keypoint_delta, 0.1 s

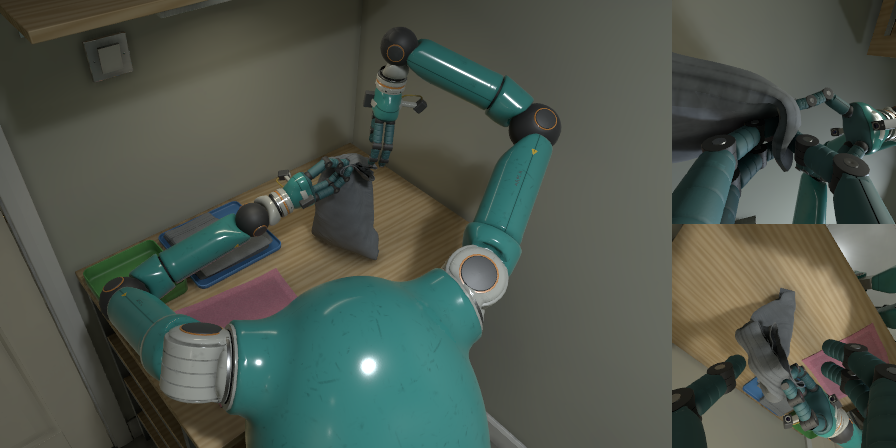R 115 696 1011, -11 99 0, 4 0 -100, 71, tips 0 -45 145, 12 43 146, -12 43 146. L 48 743 1005, 82 -25 52, -19 -97 -17, 0, tips 0 7 146, 12 -7 147, -12 -5 147. Base. Camera 1820, 3 67 74, 100 -4 0

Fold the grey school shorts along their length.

R504493502494500504494500495t500500500i500500500m500500500 L501483498497519515495520512t500474485i500521489m500520490
